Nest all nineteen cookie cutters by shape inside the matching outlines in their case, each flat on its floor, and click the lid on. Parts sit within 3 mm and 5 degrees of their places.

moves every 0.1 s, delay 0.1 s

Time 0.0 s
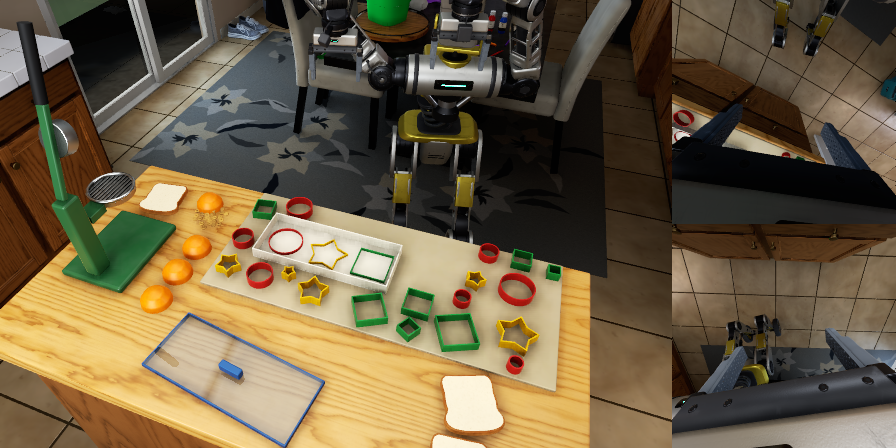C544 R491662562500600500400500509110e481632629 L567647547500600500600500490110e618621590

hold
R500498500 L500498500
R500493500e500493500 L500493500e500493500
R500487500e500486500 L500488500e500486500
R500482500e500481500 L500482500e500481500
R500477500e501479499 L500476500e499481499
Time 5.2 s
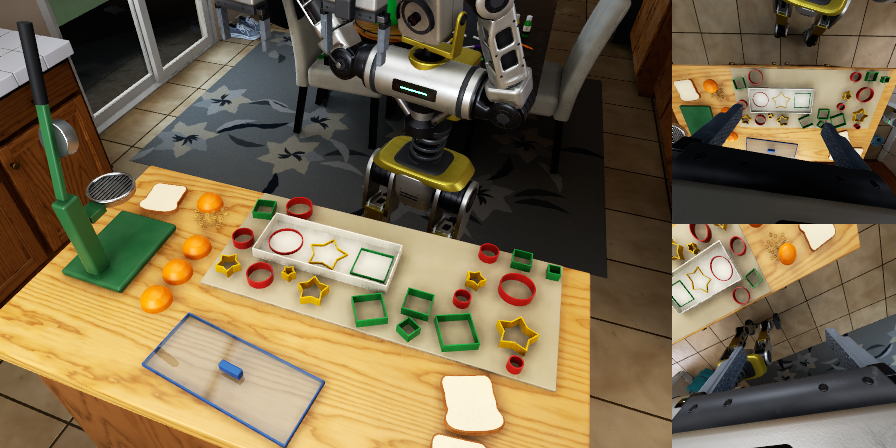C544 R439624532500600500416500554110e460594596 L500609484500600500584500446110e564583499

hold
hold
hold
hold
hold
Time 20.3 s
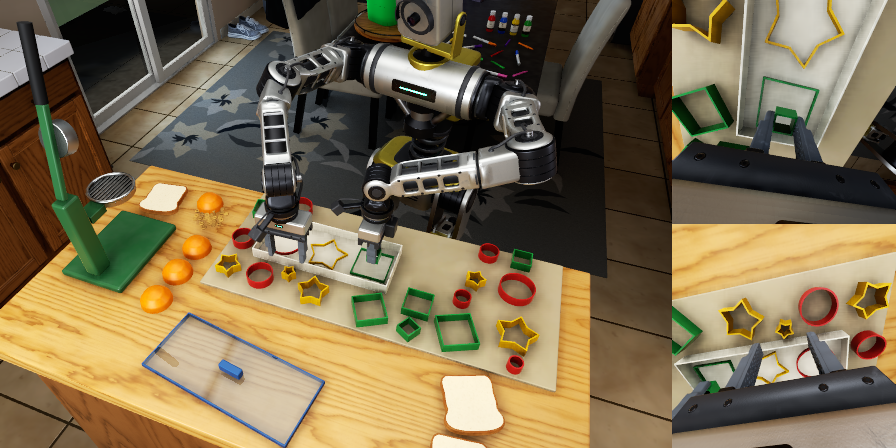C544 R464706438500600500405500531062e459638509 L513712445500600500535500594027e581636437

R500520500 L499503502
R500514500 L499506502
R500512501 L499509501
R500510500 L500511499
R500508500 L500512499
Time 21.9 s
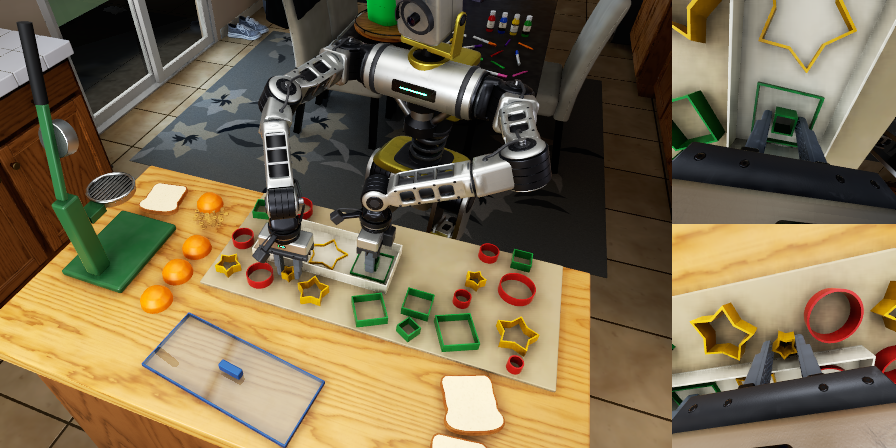C544 R464719438500600501405500531031e459645507 L512719445500600500535500594034e580640437

R500487500 L500486500e501488502
R500481500 L500479500e503487502
R501479501 L501476500
R504482503500498500500 L506483499500501500500
R509488507500496500500 L513494498500502500509
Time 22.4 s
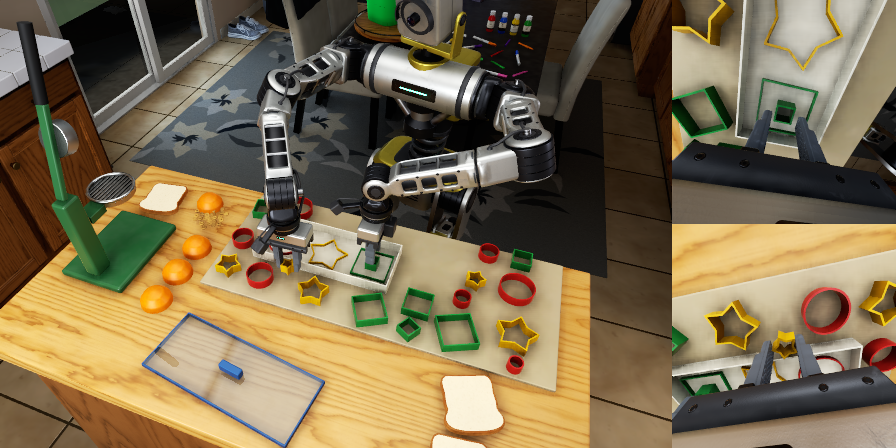C544 R464713438500600500405500531031e458641508 L512712445500600500535500594034e581635438

R518493512500493499500 L522499495500503500500
R524495517500491499500e493484509 L530500493500505500512
R530497521500490500500 L539499492500506500500
R532499524500490500500 L545499491500505500500
R529501521501491500500 L547500490500505499500
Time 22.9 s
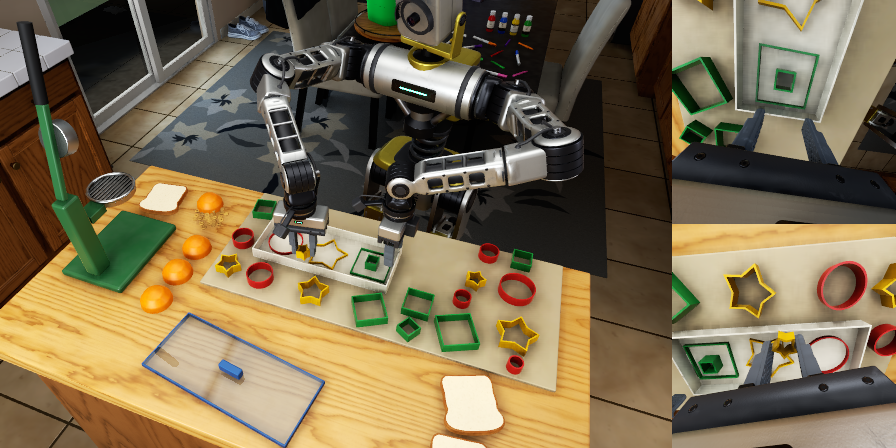C544 R475708446500600500402500517031e455633513 L526709442499600500542500591053e596634437

R522502516501492500500 L547501490501505499500
R515503510500494499500 L546501490500505500500
R509503506500497499500 L546500491500506500500e546505515
R504504504 L545500491500506499500
R501504501 L542501491500505499500
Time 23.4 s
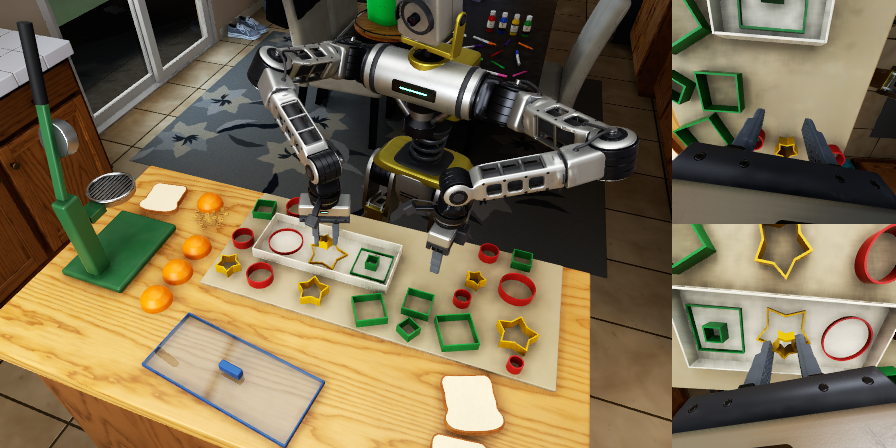C544 R485709453501600500400501505031e454631514 L549709438499600500550501587053e622637442

R500504500 L535504493500504499500
R500504500 L528507494500504499500
R500503500 L519509496500503500500
R500502500 L511511497
L505509499500501499500
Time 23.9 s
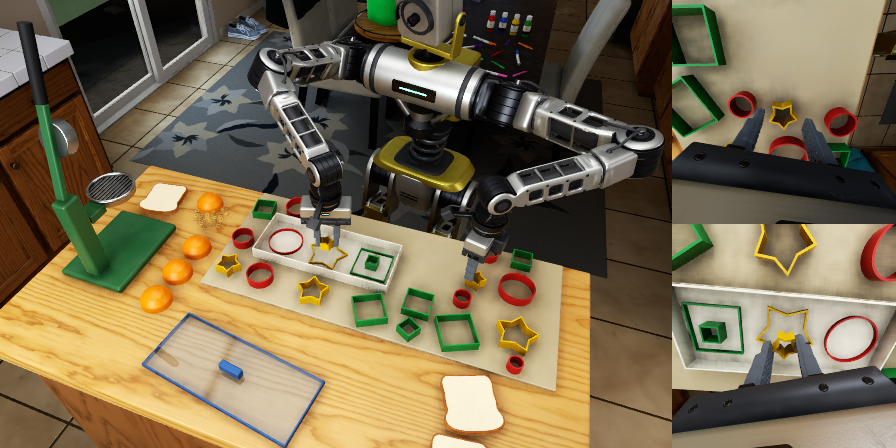C544 R486711454501600500400501505031e454632514 L570711433499600500558500582053e639643450

L501505499
L500501500500500500500
L500500500
R500500500
hold
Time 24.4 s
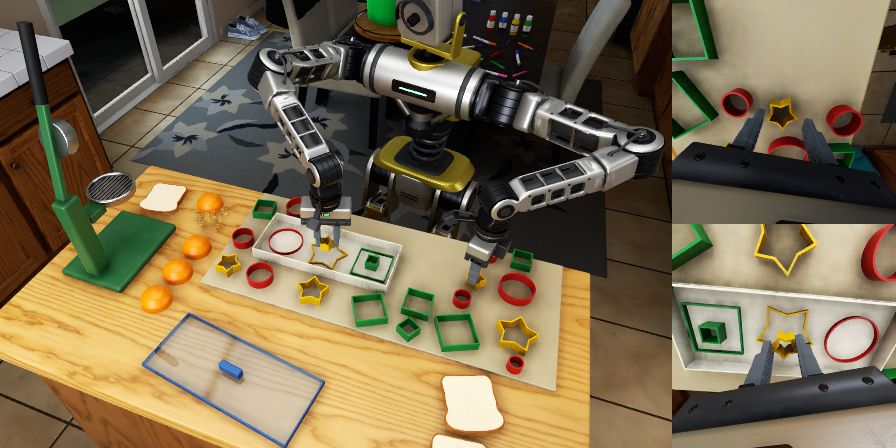C544 R486711454501600500400501505031e454632514 L571714433500600500558500581053e639644451

hold
R500501501 L500502500
R500503501 L500504500
R500506501 L500506500
R500509501 L500507500
R500511500 L500508500
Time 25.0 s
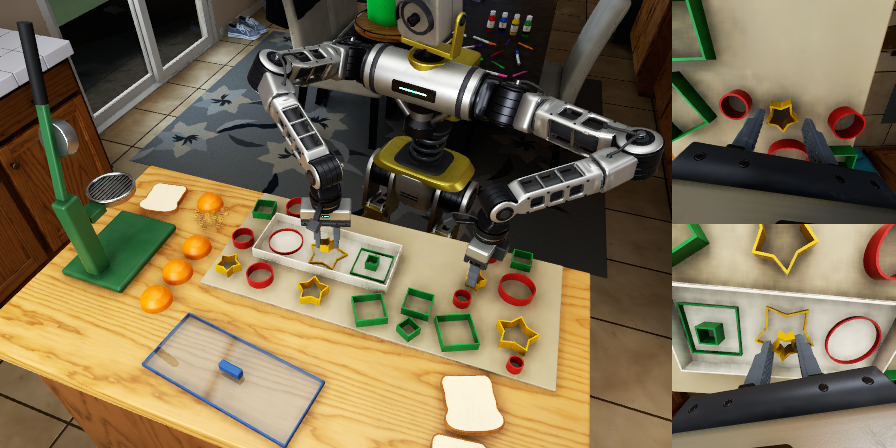C544 R486713454501600500400501505031e454633514 L571716433500600500558500581053e639644450

R500512500 L500509500
R500510500e502503497 L500507500
R500508500e502501498 L500504500
hold
hold
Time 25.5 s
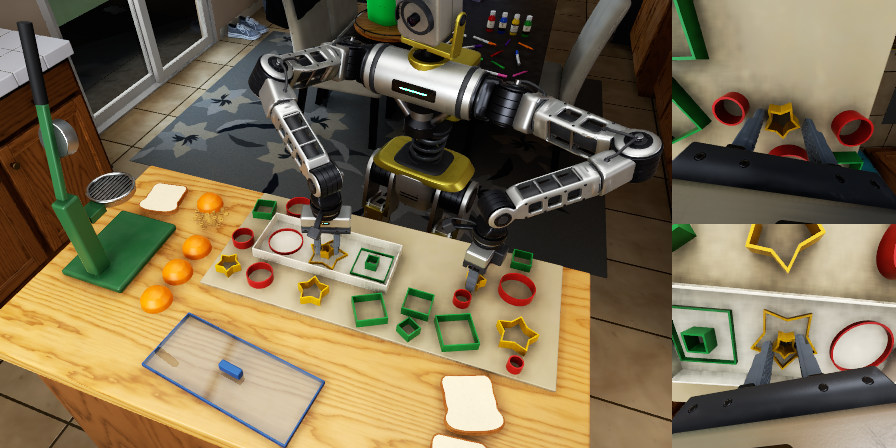C544 R486718454501600501400501505031e454635513 L571719433500600500558500581053e638645450

R500500500500500500510 L500500500500500500479
R500500500500500500507
hold
hold
R500499500 L500499500
R500493500 L500494500
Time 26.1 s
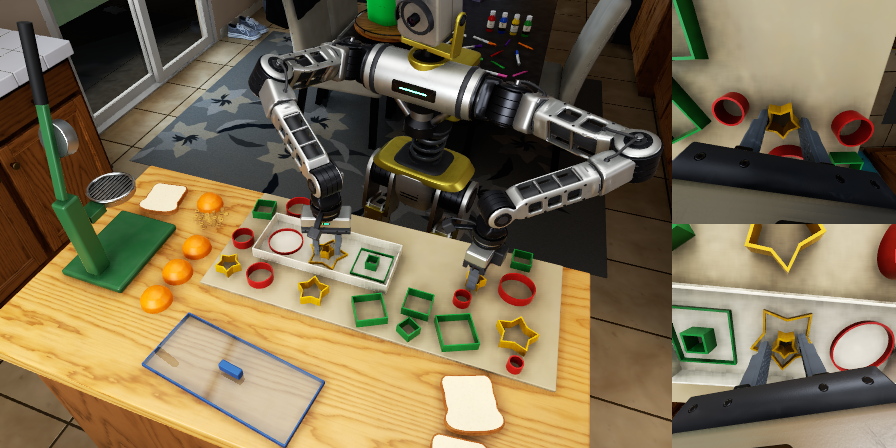C544 R486718454501600501400501505038e454635513 L571719433500600500558500581042e638645450

R500487500 L500488500
R500480500 L500482501
R499477500 L499479501
R494484500500503500500 L494482501500499500500e495490498
R487494500500507500513 L487488503500498500500e488490493
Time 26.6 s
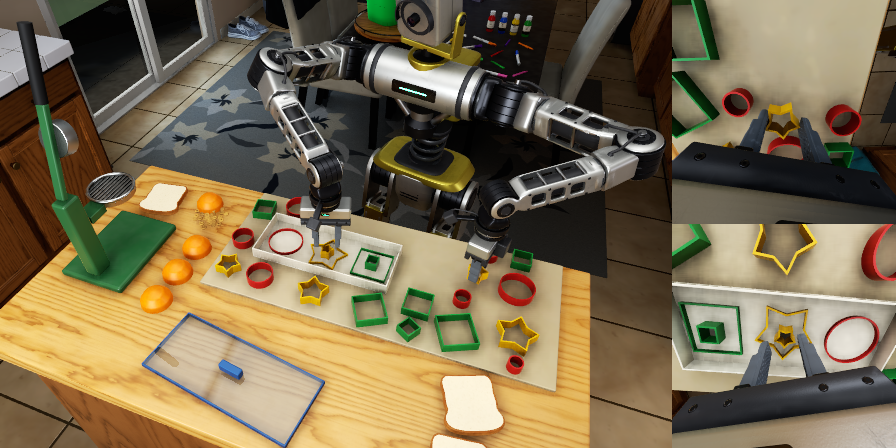C544 R486710454501600500400501505038e454631514 L571712433500600500558500581042e639644451

R477499501500512500500 L476492506500497500500e481489488
R468500501500515500515 L467496508500496500500
R460499501500516500500 L458498510500496500500
R454499502500517500500 L452499512500496500500
R452499502500517500500 L450500513500496500500
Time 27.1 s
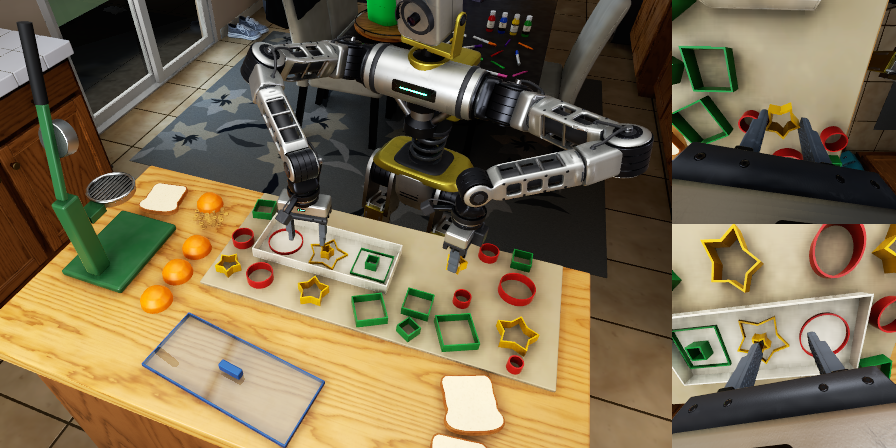C544 R472708455501600500404501527064e448631519 L556708437500600500553500584042e626637443

R452498502500517501500e490501511 L449500513500496501500e448490488
R452498502500517501500e492502509 L450500513500496501500
R452498502500516500500e493504507 L450500512500496501500
R454499502500516500500 L450500513500496501500
R457498501500517501500 L450500513500496500500
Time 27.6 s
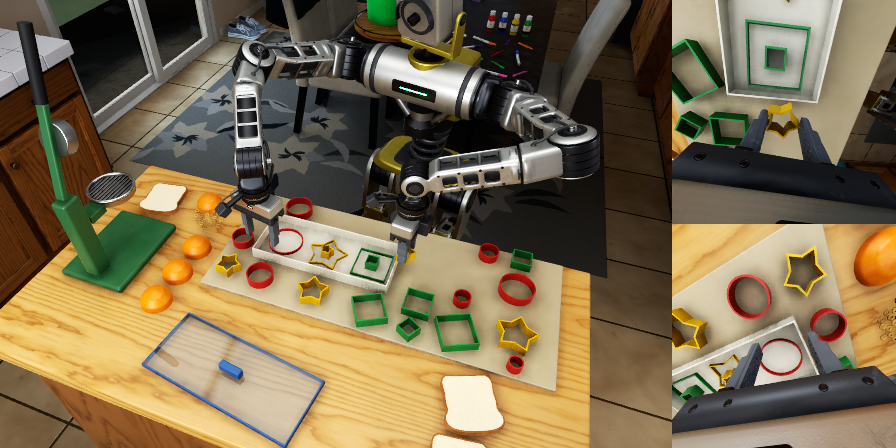C544 R445707456501600500417500556064e443633525 L528708444500600500547500588042e597633437

R464498501500515501500 L450500513500497500500
R472499501500513500500 L450500512500497501500
R481499501500509500500 L452500512500496501500
R489499500500506501500 L455500511500496501500
R495499500 L463501509499496501500
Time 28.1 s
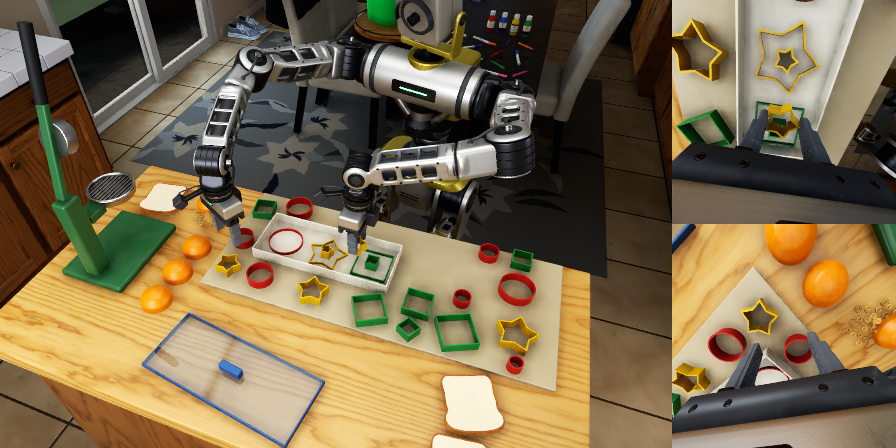C544 R427707457501600500435500576064e441636526 L500708451500600500540499592042e569635441

R498500500 L471501507499497500500
L480502504500498500500
L488503502
L495504501500499501500
L498504500
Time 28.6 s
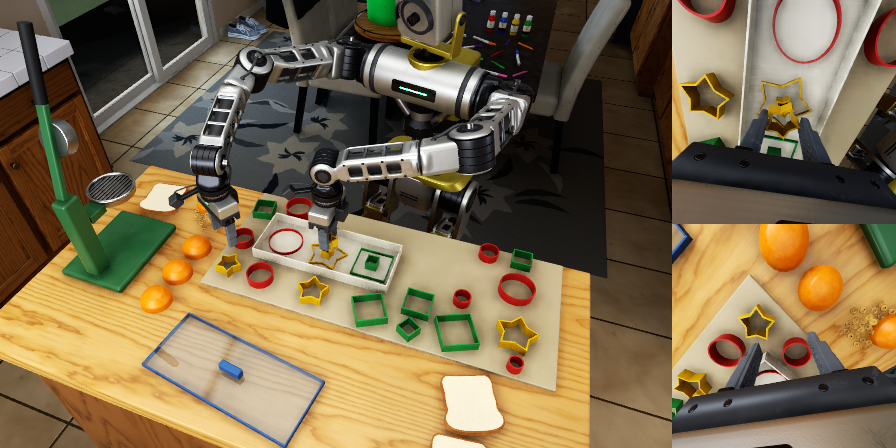C544 R425707457500600500437500577064e442637525 L486709454501600500535499594042e556638446

L500504499
L500504500
L501503500
hold
hold
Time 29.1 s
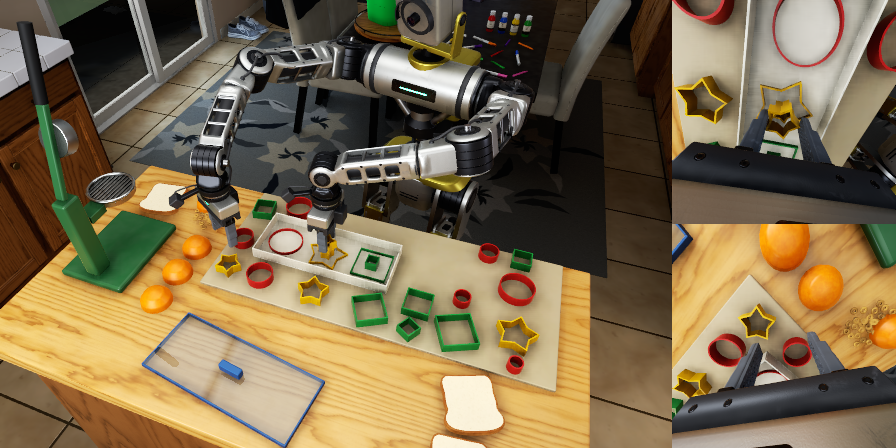C544 R426707457500600500437500577064e442637525 L486711455500600500535500594042e555639446

L500500500
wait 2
L499501501500501500500
L499503502
L499504502500501500500
L500506501e499499501
L500508499
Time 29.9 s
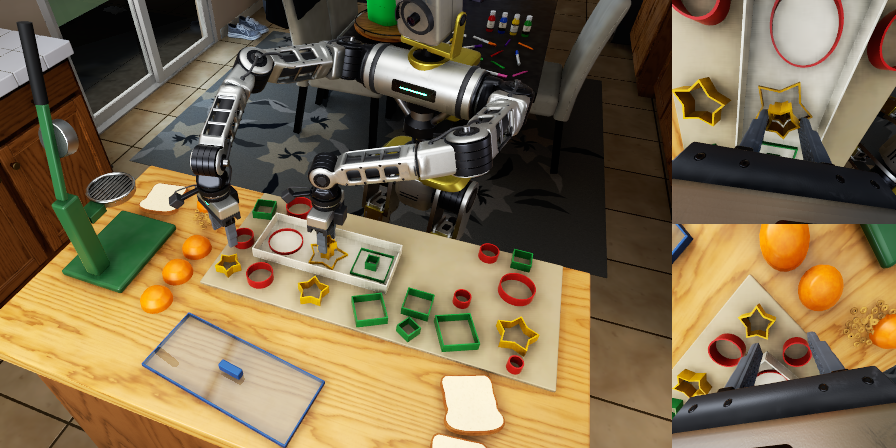C544 R426707457500600500437500577064e442637525 L485712455500600500536500593042e555640447

L500509499
L500510500
L500509500
L500507500
L500505500500500500510
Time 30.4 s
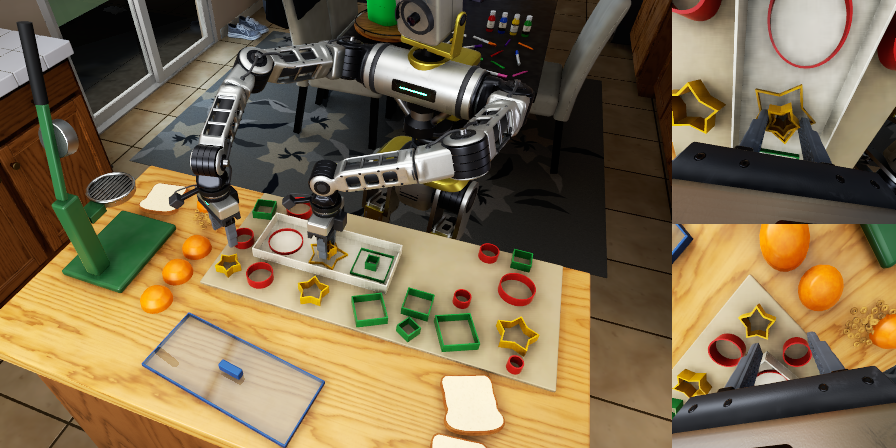C544 R426707457500600500437500577064e442637525 L485717455500600500536500593042e554641447

L500502500500500500507
R501501499
R501503494498500502500 L500494500
R501506488496500504500 L500487500
R502505481495500507500 L500480500
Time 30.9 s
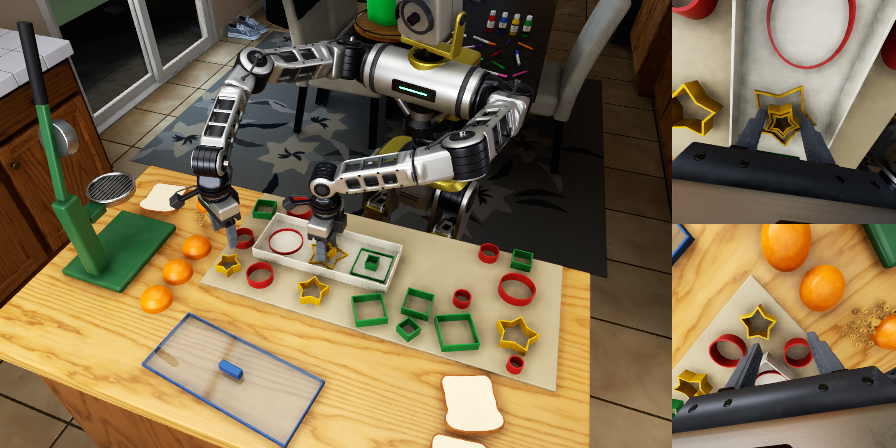C544 R426707455498600499437500577064e442637525 L485717455500600500536500593049e554642447

R502504478494500508500 L501477499
R502508482494500506500 L504484495500497500500
R501514489496500504500 L508494490500492500500
R500512494 L514499483500487500500
R500506498 L519499475500484500497
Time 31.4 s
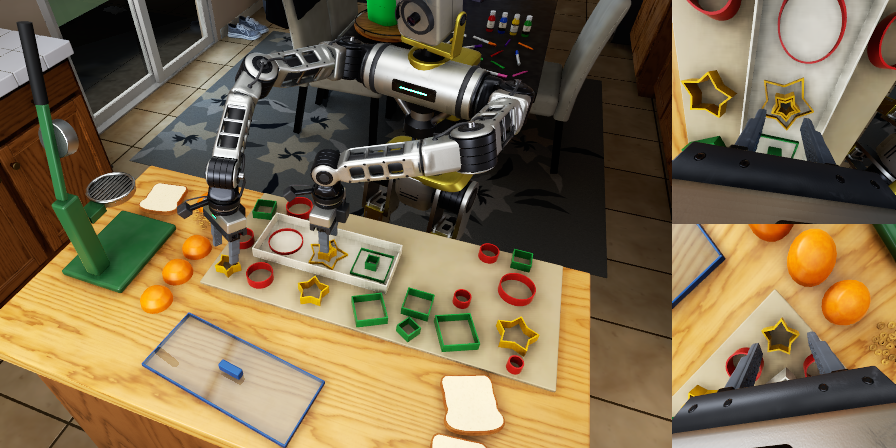C544 R427712446487599489437500577064e445639521 L487709453500600500531500595049e557637446

L524499469500483500500
L528500465500483500500
L530501463500483500500
L530501462500482499500
L529500462500482499500
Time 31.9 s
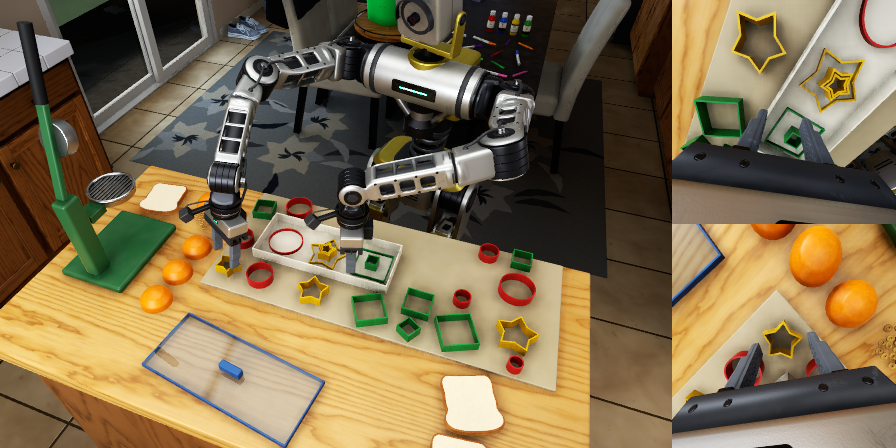C544 R427713446487599489437500577064e445640520 L501709436499600500499500600046e571636440

L529499462500483500500e523498495
L530500463500483500500
L529500463500482500500
L528501464500482499500
L527501466500483499500
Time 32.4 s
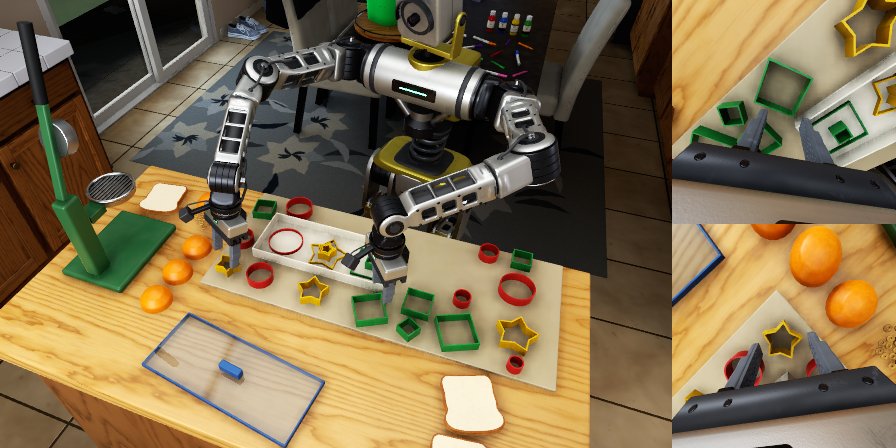C544 R427713446487599489436500577064e445640520 L517709415499600500466499594046e584637437

L523503472499485500500
L518506478499486500500
L511510485500490500500
L507511491500494500500
L503508496
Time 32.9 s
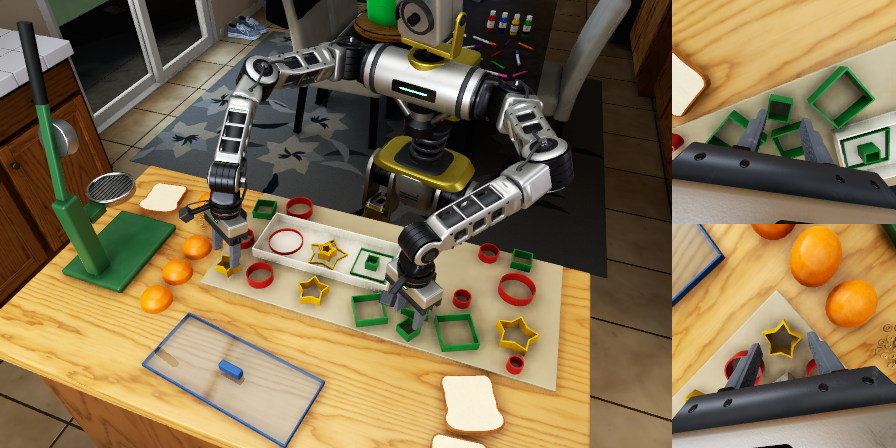C544 R427713446487599489437500577064e445640520 L528711401500600500442499581046e589640436

L501504498
L500502500
hold
hold
hold
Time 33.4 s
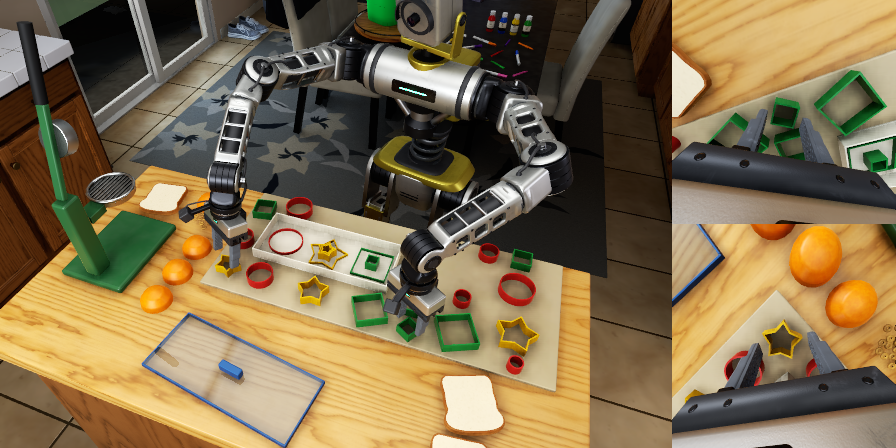C544 R427713446487599489437500577064e445640520 L529714400500600500440500580046e589641436

L499503500
L498507501
L499510501
L500510500
L500509500
L500507500
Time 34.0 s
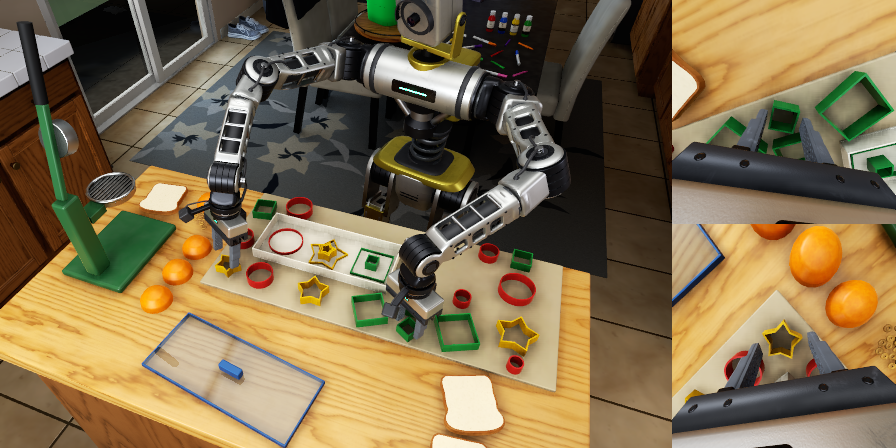C544 R427713446487599489437500577064e445640520 L529717400500600500440500580046e589643435

hold
hold
L500500500500500500479
hold
hold
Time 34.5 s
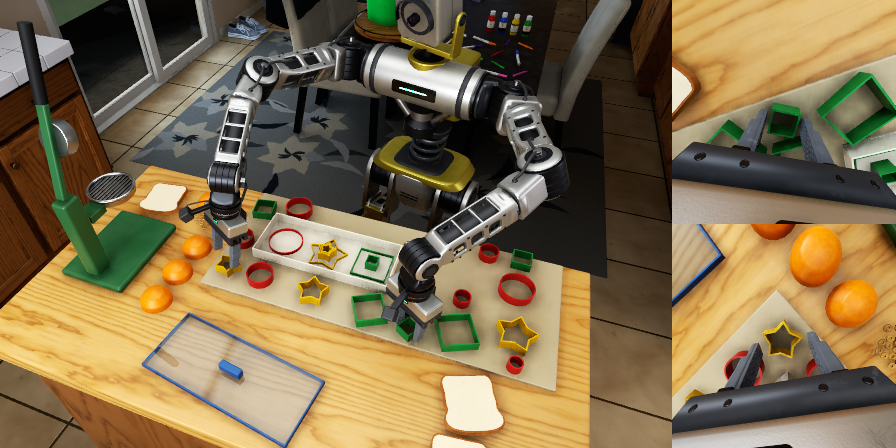C544 R427713446487599489436500577064e445640520 L529719400500600500440500580046e588644435

hold
L500499500
L500494500
L500487500
L500481500
L500479501
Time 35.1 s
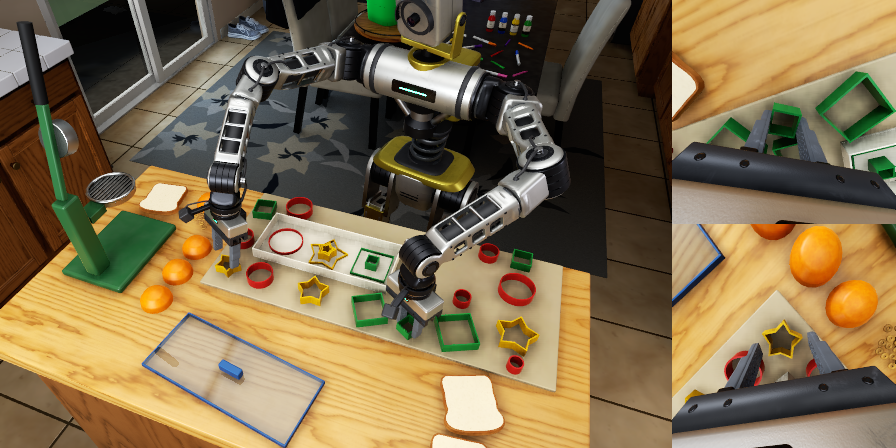C544 R427713446487599489437500577064e445640520 L529717400500600500440500580035e589642435

L498482505500498499500
L495488512500494499500e500489502
L492492521500491500500e501488502
L490495529500488500500e501489502
L487498536500487500500e499491502
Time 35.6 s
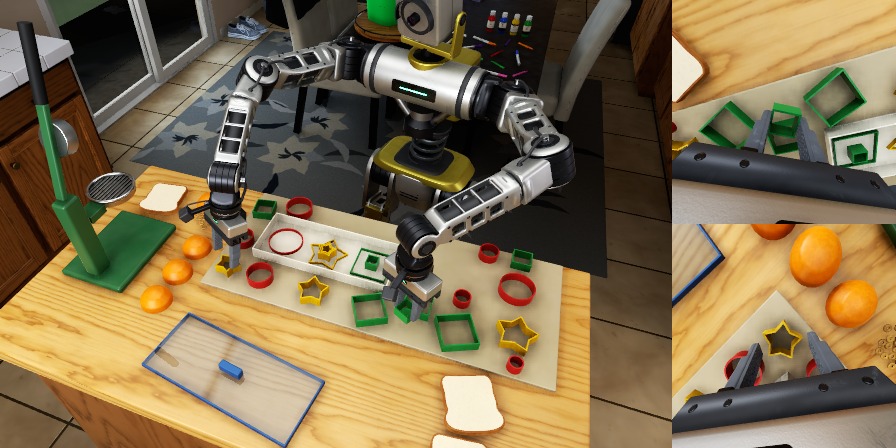C544 R427713446487599489437500577064e445639520 L527708405500600500434500575035e590637436

L485500541501486500500e496490503
L484500544501486500500
L484500544500486500500
L485500543500487500500
L486500539501487500500
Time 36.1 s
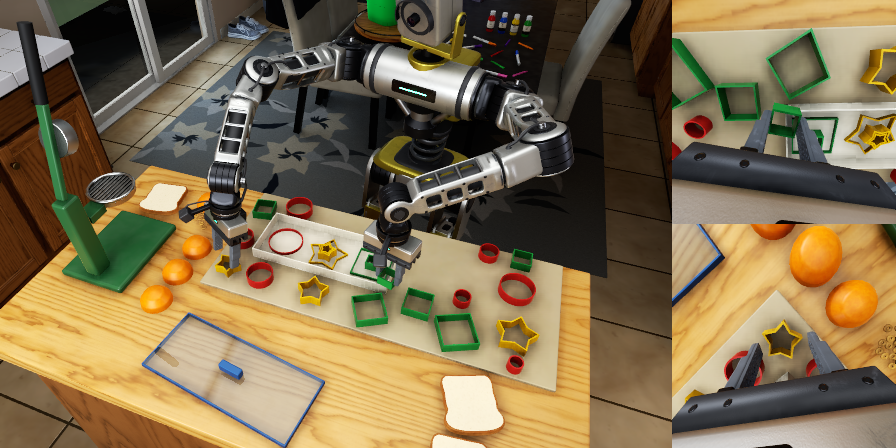C544 R427713446487599489437500577064e445640520 L519708428500600500417501555035e587631438

L488501533501488500500
L490502526500489500500
L493503518500492500500
L496503511500495500500
L499504505
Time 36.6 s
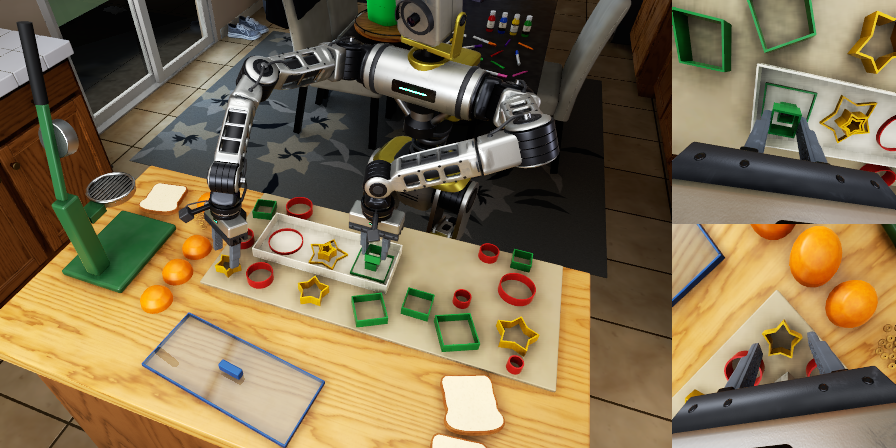C544 R427713446487599489437500577064e445640520 L513708443500600500407501538035e580628440

L500504501
L500504500
L500504500
hold
L500501500
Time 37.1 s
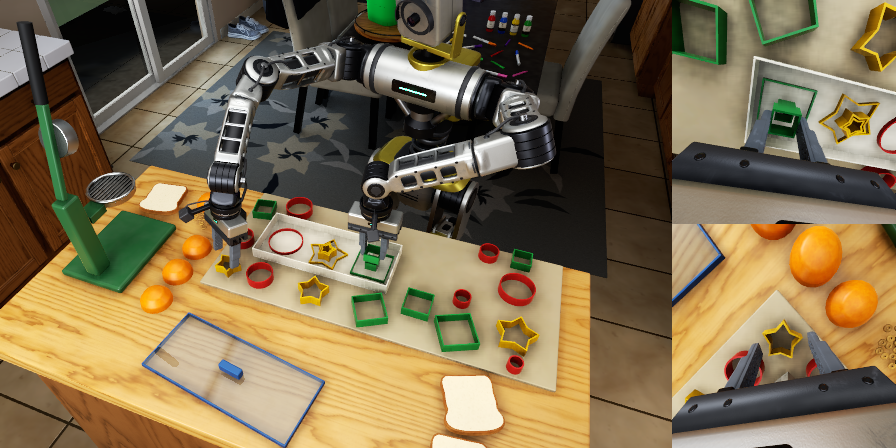C544 R427713446487599489436500577064e445640520 L512710445501600500406501535035e579629440

L500501500
hold
hold
hold
R500501500 L499501500
R499503500 L499502500500501500500
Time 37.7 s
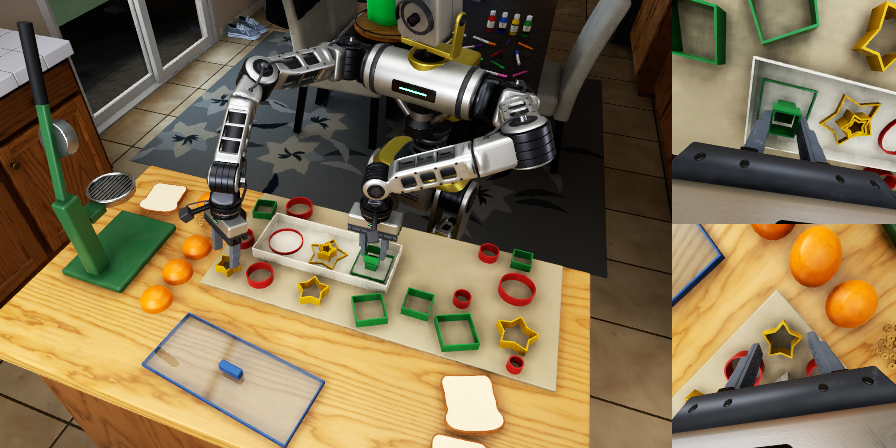C544 R427713446487599489437500577064e445640520 L512711445501600500406501535035e579629439

R499504500500500501500 L499505500
R500505500 L500508500
R500507500 L501509500
R500508500 L501509500
R500508500 L500510500
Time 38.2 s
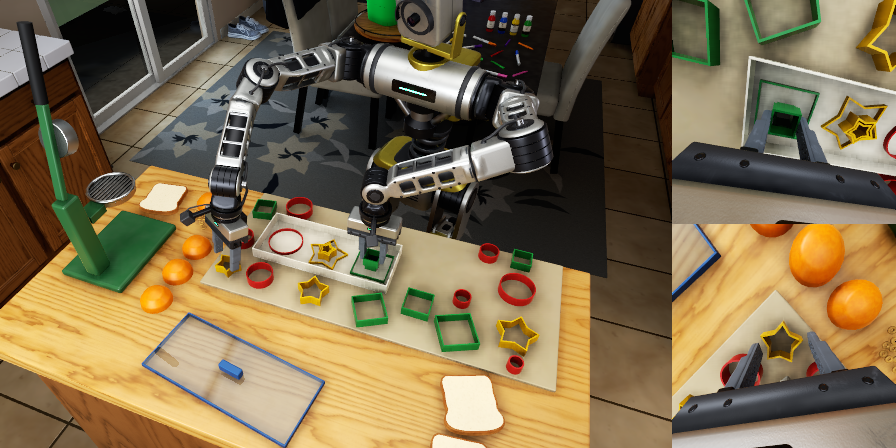C544 R426716446486598489437500577064e445641520 L512714445500600500407500536035e578631439

R500506500 L500509500
R500504500 L500507500
R500503500 L500504500
L500502500
hold
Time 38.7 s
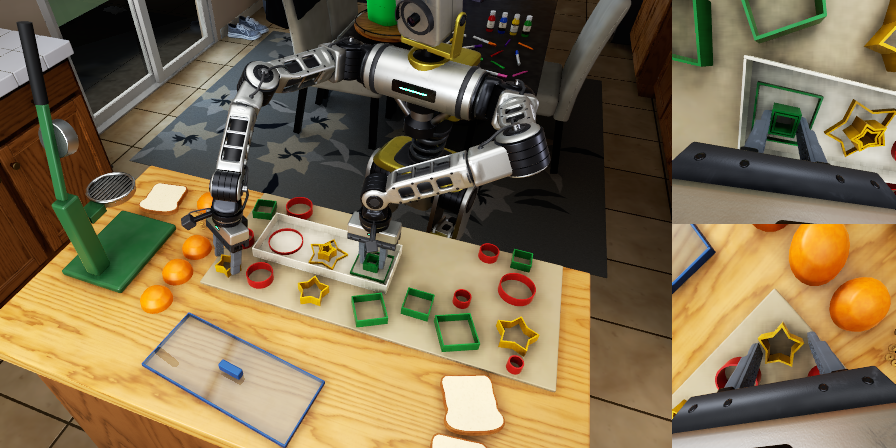C544 R426719446486598489437500577064e445643520 L512718445500600500407500536035e577633439

R500500499500500500479 L500501500500500500510
L500501500500500500507
hold
hold
R500499500 L500499500
R500494500 L500493500
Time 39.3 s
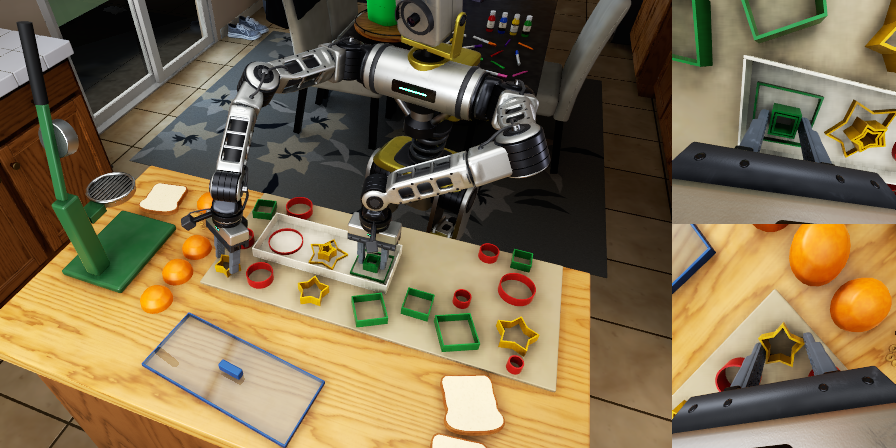C544 R426719446486598489437500577053e445643519 L512719445500600500407500536042e577633439

R500488500 L500486500
R500481501 L500479500
R501478501500501500500 L501476501
R505482501500504500500 L507483501
R511488502500508500500 L514493500501500499506
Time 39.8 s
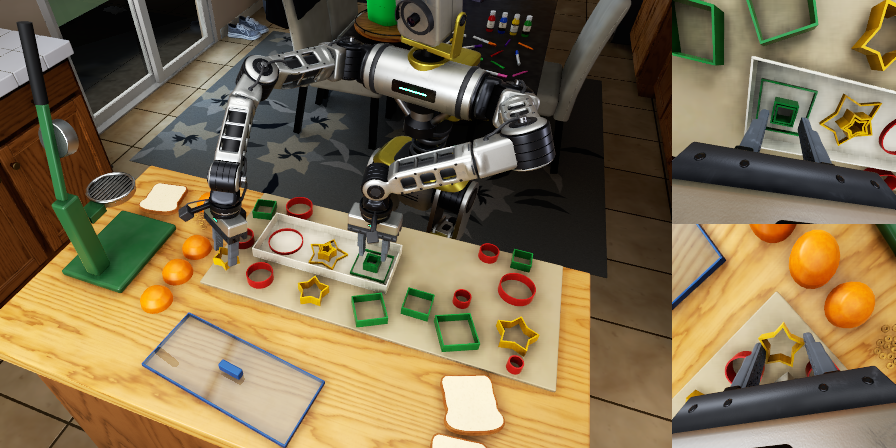C544 R427711446486598489437500578053e445639521 L512710446500600500407500536042e579629439

R518493503500512500500 L525499500502499499500e521495498
R526495504500516500500 L534499501503499499512
R534498505500518499500e503493499 L543499501503500499500
R538499506500518499500e504494498 L550500501503501499500
R539500506500518500500e507493495 L552500502503500499500
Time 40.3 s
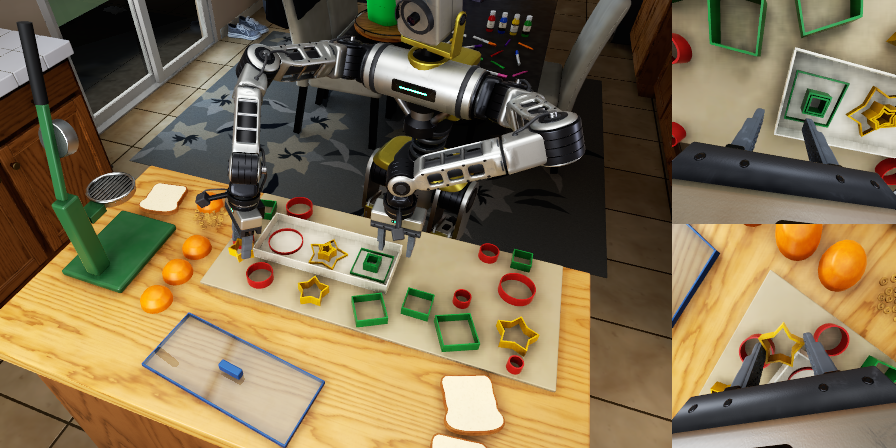C544 R438707448484598492458500591053e446633521 L528708446502600503406500535054e594627439

R540499506500518500500 L552500502503500499500e554509507
R540500507501518500500 L552500502502500499500e556517510
R540500507501518500500 L552500502502500498500e557524514
R540500506500518500500 L552500501503500498500e556525520
R540500506500518499500 L553501501503500498500
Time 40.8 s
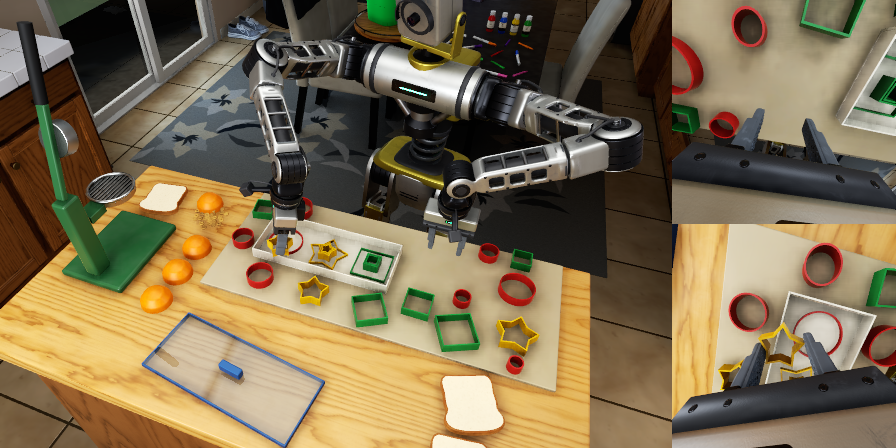C544 R460707451482598499491500600053e452628517 L556708447503600508407500535054e625634443

R539500506500518499500 L552500501503500498500
R536501506500518500500 L552500502503500499500
R530502505500517500500 L551501501502500499500
R524502504500514500500 L548501501502500498500
R517502503500510500500 L540503500503500498500
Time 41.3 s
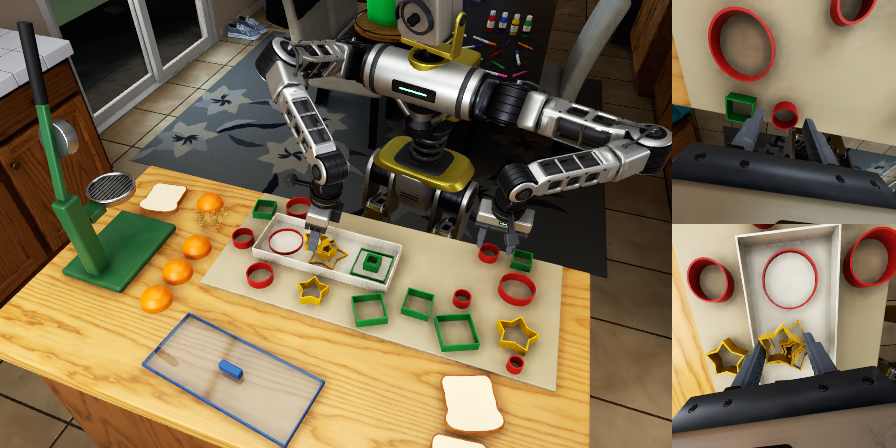C544 R480708455483598505525500597053e460625512 L585708448504599513406499535054e652650462

R510503501500506499500 L531506500
R505504500500503499500 L522509500501500498500
R501504500 L514511500501500498500
R499504500 L506508500
R500504500 L502505500
